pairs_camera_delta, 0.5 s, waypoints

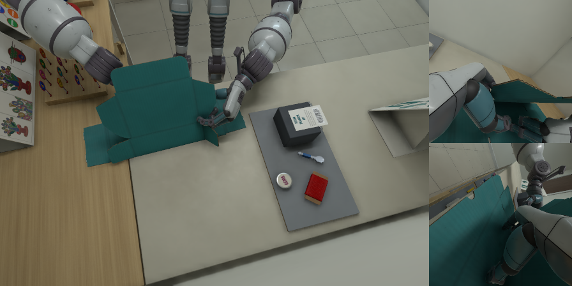R -186 -67 889, 15 88 45, 97 -23 12, 78, tips 21 -10 152, 23 121 155, 9 55 93. L -49 -90 839, -92 31 26, -19 -90 40, 30, tips 22 -14 151, 25 -74 147, 9 -54 92. Base. Camera 1633, 4 -40 -92

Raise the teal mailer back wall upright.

R: position x=-1 y=+5 z=+10 rotation rx=+0.6 ry=-0.4 rz=+0.4 grip=-4 thumb thumb_x=+5 thumb_y=+2 thumb_z=+0 index index_x=+2 index_y=-4 index_z=+1 middle middle_x=+0 middle_y=+0 middle_z=+1 | L: position x=+64 y=+34 z=-13 rotation rx=+12.3 ry=-4.9 rz=+2.9 grip=+11 thumb thumb_x=+1 thumb_y=+0 thumb_z=+0 index index_x=-7 index_y=-23 index_z=+4 middle middle_x=-1 middle_y=-1 middle_z=+2 | base forward=+0 left=+0 turn_left=+0.0
